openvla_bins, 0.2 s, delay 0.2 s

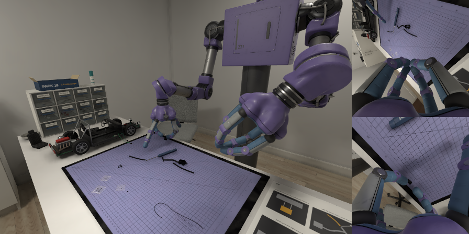R -59 108 868, 3 95 30, -83 -14 54, 25, tips 0 -22 163, 145 0 158, 0 23 163, -145 0 158. L 136 77 460, -60 65 48, 77 29 57, 8, tips 0 14 179, 13 0 179, 0 -14 178, -13 0 179. Camera 390, -3 -95 -31

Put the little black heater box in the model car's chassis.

129 131 129 128 128 128 33 128 128 128 128 128 128 128 128 128 128 128 128 128 128 128 128 128 128 11 128 128 128 128 128 128 128 128 128 128 128 128
